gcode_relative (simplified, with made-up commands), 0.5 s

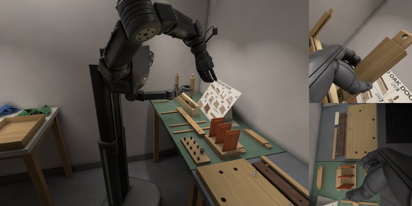R 491 -71 482, 44 65 -62, 17 -74 -65, 63, tips 13 1 104, 18 77 106, 3 77 106, -10 77 102, -23 78 90. L 372 453 236, 96 28 -1, 28 -96 -8, 38, tips 13 -14 104, 18 -64 105, 4 -65 105, -10 -65 102, -23 -61 92. Base. Camera 442 -828 640, -26 88 -39, 96 28 0

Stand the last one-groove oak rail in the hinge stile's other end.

T1 G91 G1 X-0.1 Y0.1 Z0.0
T2 G91 G1 X0.6 Y1.9 Z-3.2 A-0.4 B0.1 C-0.1 S22.9
